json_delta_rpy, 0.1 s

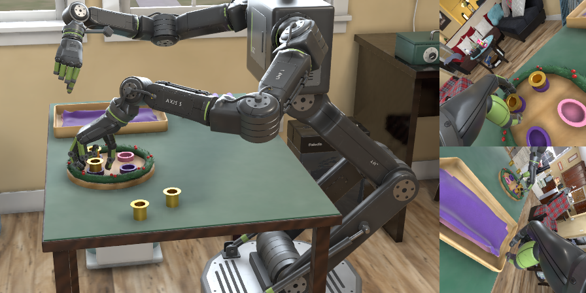R 622 -178 100, 25 1 -97, -1 100 0, 5, tips 15 32 124, 16 61 125, 6 44 74, -10 40 66, -22 39 60. L 569 267 40, 3 -2 -100, -98 19 -3, 47, tips 14 -16 124, 24 -77 125, 6 -78 125, -10 -41 64, -21 -40 57. Base. Camera 594 1853 720, -19 -91 -38, -98 20 1

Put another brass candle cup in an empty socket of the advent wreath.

{"left": {"position": {"x": -0.3, "y": 0.5, "z": 3.1}, "ring": {"ring_x": 0.0, "ring_y": -0.3, "ring_z": 1.1}, "little": {"little_x": -0.4, "little_y": 0.0, "little_z": 1.6}}}
